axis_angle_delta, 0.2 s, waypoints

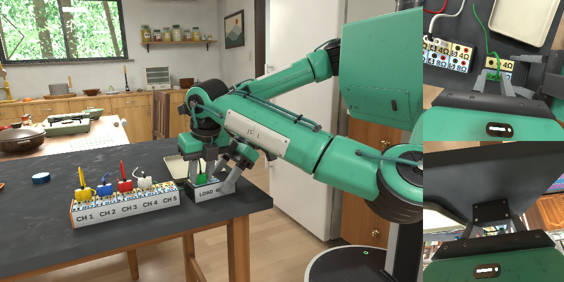R 616 26 23, 64 16 -75, -24 97 0, 65. L 665 52 60, 8 -33 -94, -97 -24 0, 31. Camera 764 690 321, -19 -95 -26, -98 21 -5

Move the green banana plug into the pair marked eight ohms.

right position: 0.0 -0.1 -0.3; rotation: 0.27 -0.96 0.01 0.6; gripper: 9.5
left position: 0.2 0.1 -0.2; rotation: -0.63 -0.77 0.10 0.3; gripper: 5.6
